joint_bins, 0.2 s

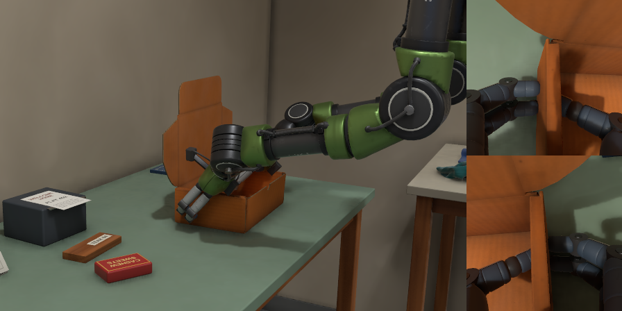R joints -4 -6 83 55 -48 50, 545 -124 20, 66 1 -75, 1 -100 0, 4, tips 0 -11 127, 12 11 129, -12 11 129. L joints -2 -5 83 58 -57 51, 541 114 26, 60 -12 -79, -7 -99 9, 5, tips 0 10 127, 12 -12 130, -12 -12 129. Torso joints 740. Base. Camera -48 1309 455, 37 -90 -22, -92 -39 3

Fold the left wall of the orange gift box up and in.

128 128 128 128 128 128 0 128 128 128 128 128 128 128 128 128 117 122 129 119 158 128 0 128 131 130 128 126 129 128 126 129 128 128 128 128
